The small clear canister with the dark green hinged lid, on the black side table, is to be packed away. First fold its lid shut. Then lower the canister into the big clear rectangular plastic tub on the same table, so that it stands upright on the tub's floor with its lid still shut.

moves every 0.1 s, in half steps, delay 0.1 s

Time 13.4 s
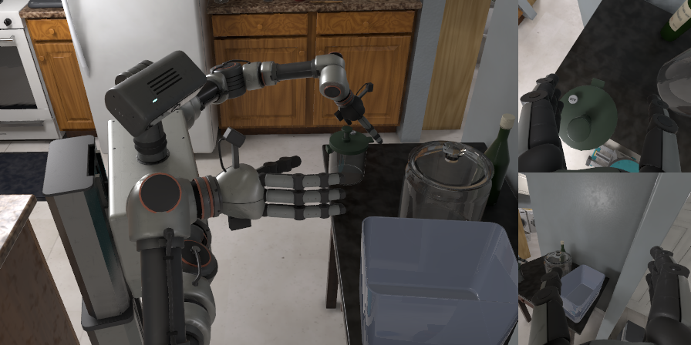C538 R516621403594507533534472410126t500425645i523574647m500574647r477574647e470664316 L577730606552582522538500408126t500576645i523426647m500426647r477426647e471691618

L437526504
L459520499
L481512499
hold
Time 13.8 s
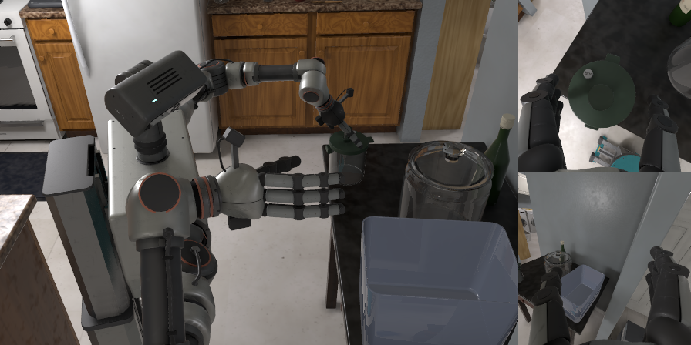C538 R516621403594507533534473410126t500425645i523574647m500574647r477574647e470664316 L565735607552583521537500407126t500576645i523426647m500426647r477426647e457692623

hold
hold
hold
Lt500504498i500495498m500495498r500495498
Lt500514491i500486492m500486492r500486492
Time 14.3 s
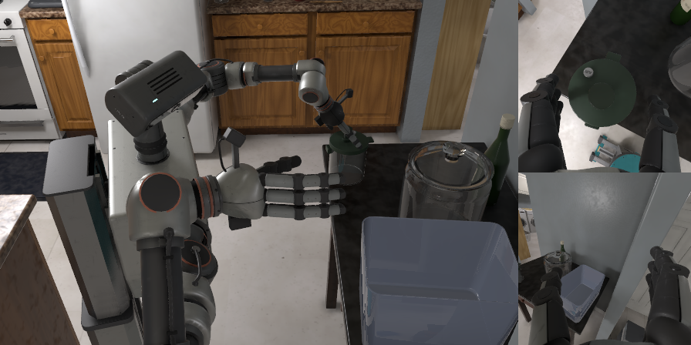C538 R516621403594507533534472410126t500425645i523574647m500574647r477574647e470664316 L565735607552583521537500407126t500576645i523426647m500426647r477426647e456692624

Lt500522484i500477486m500479487r500477486
Lt500523482i500477485m500479487r500477485
Lt500518486i500483488m500483488r500483488
Lt500511491
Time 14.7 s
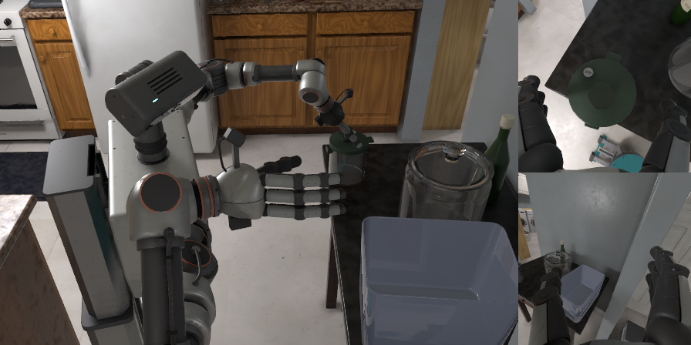C538 R516621403594507533534472410126t500425645i523574647m500574647r477574647e470664316 L565735607552583521537500407126t500595632i523404634m500405634r477404634e456692624

Li500496496r500496496
hold
L500502500t500496503i500502501m500502501r500502501
L504516503t500490508i500509505m500509505r500509505
L509532504t500487510i500513508m500513508r500513508
